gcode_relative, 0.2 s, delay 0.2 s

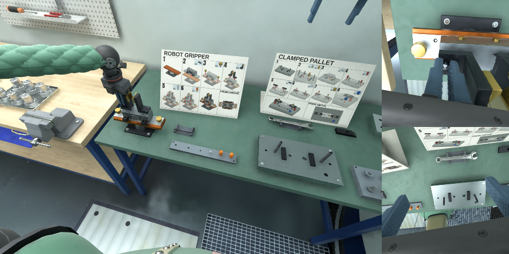R 860 -348 1329, 0 0 -100, 0 -100 0, 110. L 691 400 1014, 0 0 -100, -28 -96 0, 9. Base. Head 8 49. Camera 141 13 1552, 64 10 -76, 15 -99 0

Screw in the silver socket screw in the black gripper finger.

T1 G91 G1 X-0.4 Y0.0 Z0.3
T2 G91 G1 X0.0 Y0.0 Z0.0 A-0.1 B0.0 C-23.1 S0.0
